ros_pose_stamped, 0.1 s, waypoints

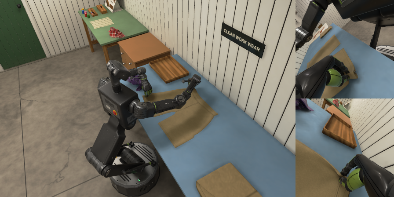R 684 -151 51, 3 5 -100, 62 78 6, 2, tips 16 29 124, 21 45 124, 8 47 125, -13 47 122, -28 49 110. L 340 73 68, 0 0 -100, 39 92 0, 0, tips 17 -41 125, 24 -55 126, 3 -53 126, -13 -47 122, -28 -49 109. Base. Camera -627 -1136 1419, 47 58 -67, 72 -69 -9
right_pose: {position: {x: 0.6836, y: -0.1511, z: 0.0511}, orientation: {x: 0.329, y: 0.944, z: 0.027, w: 0.006}}
right_gripper: {position: 0.0016}
right_thumb: {thumb_x: 0.0163, thumb_y: 0.0291, thumb_z: 0.1237}
right_index: {index_x: 0.0211, index_y: 0.0447, index_z: 0.1237}
right_middle: {middle_x: 0.0076, middle_y: 0.0467, middle_z: 0.1253}
right_ring: {ring_x: -0.0126, ring_y: 0.0472, ring_z: 0.1215}
right_little: {little_x: -0.0280, little_y: 0.0490, little_z: 0.1095}
left_pose: {position: {x: 0.3395, y: 0.0727, z: 0.0680}, orientation: {x: -0.200, y: -0.980, z: 0.000, w: 0.001}}
left_gripper: {position: 0.0000}
left_thumb: {thumb_x: 0.0166, thumb_y: -0.0410, thumb_z: 0.1249}
left_index: {index_x: 0.0236, index_y: -0.0547, index_z: 0.1255}
left_middle: {middle_x: 0.0033, middle_y: -0.0530, middle_z: 0.1261}
left_ring: {ring_x: -0.0128, ring_y: -0.0471, ring_z: 0.1217}
left_little: {little_x: -0.0280, little_y: -0.0492, little_z: 0.1092}
base: {forward: 0.0000, left: 0.0000, turn_left: 0.000}

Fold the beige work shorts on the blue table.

right_pose: {position: {x: 0.6824, y: -0.1543, z: 0.0630}, orientation: {x: 0.333, y: 0.942, z: 0.037, w: 0.011}}
right_gripper: {position: 0.0000}
right_thumb: {thumb_x: 0.0182, thumb_y: 0.0596, thumb_z: 0.1117}
right_index: {index_x: 0.0192, index_y: 0.0308, index_z: 0.1164}
right_middle: {middle_x: 0.0052, middle_y: 0.0383, middle_z: 0.1203}
right_ring: {ring_x: -0.0125, ring_y: 0.0474, ring_z: 0.1217}
right_little: {little_x: -0.0279, little_y: 0.0490, little_z: 0.1095}
left_pose: {position: {x: 0.3375, y: 0.0631, z: 0.0883}, orientation: {x: -0.199, y: -0.980, z: 0.009, w: 0.002}}
left_thumb: {thumb_x: 0.0191, thumb_y: -0.0734, thumb_z: 0.1089}
left_index: {index_x: 0.0199, index_y: -0.0378, index_z: 0.1177}
left_middle: {middle_x: 0.0046, middle_y: -0.0427, middle_z: 0.1210}
left_ring: {ring_x: -0.0126, ring_y: -0.0483, ring_z: 0.1211}
left_little: {little_x: -0.0278, little_y: -0.0500, little_z: 0.1092}
base: {forward: -0.0001, left: 0.0002, turn_left: 0.000}
